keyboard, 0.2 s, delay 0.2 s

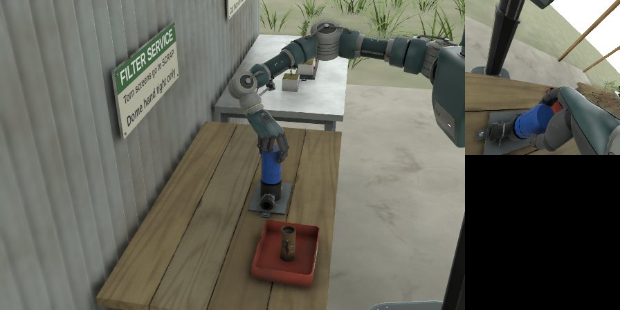R 100 743 1316, 1 100 -1, 69 -1 -73, 56, tips 14 9 124, 24 80 126, 6 80 126, -10 43 56, -22 42 51. Camera 898, -1 49 87, 100 2 0

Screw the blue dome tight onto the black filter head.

> d1 f1 q25 z9 thumb 1 1 0 middle 0 -1 0 ring 0 0 1 little 1 -2 2
